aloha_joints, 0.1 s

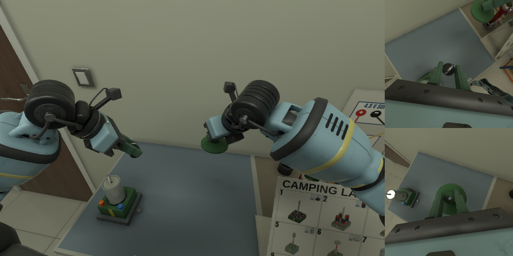R joints 92 8 -68 88 -124 78 32, 550 91 303, 45 40 -79, 67 -74 1, 27. L joints 46 53 -6 130 -105 97 9, 426 286 304, 46 -35 -82, -61 -79 0, 28. Torso joints 489. Base. Camera 135 27 629, 77 25 -58, 31 -95 0
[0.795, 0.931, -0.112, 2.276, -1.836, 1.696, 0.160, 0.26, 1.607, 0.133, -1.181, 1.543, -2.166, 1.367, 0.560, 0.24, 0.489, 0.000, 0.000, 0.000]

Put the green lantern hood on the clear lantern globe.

[0.800, 0.929, -0.117, 2.277, -1.838, 1.699, 0.164, 0.17, 1.605, 0.137, -1.180, 1.548, -2.166, 1.366, 0.561, 0.15, 0.489, -0.025, 0.032, 0.093]
